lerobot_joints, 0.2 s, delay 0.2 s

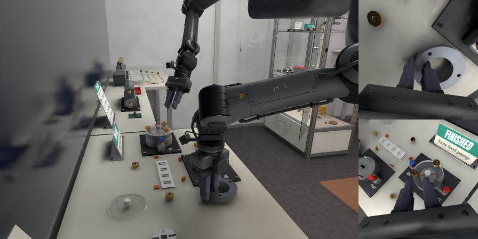R joints 7 79 -68 125 7 -22 -127, 329 -262 1006, 55 38 -74, 57 -82 0, 23. L joints 29 26 -54 78 -72 -50 -144, 406 157 877, 1 0 -100, -98 -19 -1, 19. Torso joints 640. Base. Camera 742 681 1299, -41 -85 -33, -90 43 -1
{"right_j1.pos": 6.6, "right_j2.pos": 79.4, "right_j3.pos": -68.0, "right_j4.pos": 125.2, "right_j5.pos": 6.6, "right_j6.pos": -21.6, "right_j7.pos": -126.6, "right_grip.pos": 25, "left_j1.pos": 28.6, "left_j2.pos": 25.7, "left_j3.pos": -54.2, "left_j4.pos": 78.2, "left_j5.pos": -72.0, "left_j6.pos": -50.5, "left_j7.pos": -143.6, "left_grip.pos": 20, "t1.pos": 639.5, "forward.pos": 0.0, "left.pos": 0.0, "turn_left.pos": 0.0}

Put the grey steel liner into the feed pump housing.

{"right_j1.pos": 6.6, "right_j2.pos": 79.5, "right_j3.pos": -67.9, "right_j4.pos": 125.3, "right_j5.pos": 6.6, "right_j6.pos": -21.7, "right_j7.pos": -126.5, "right_grip.pos": 25, "left_j1.pos": 42.1, "left_j2.pos": 31.0, "left_j3.pos": -67.1, "left_j4.pos": 91.8, "left_j5.pos": -84.0, "left_j6.pos": -39.5, "left_j7.pos": -94.9, "left_grip.pos": 0, "t1.pos": 638.8, "forward.pos": 0.0, "left.pos": 0.0, "turn_left.pos": 0.0}
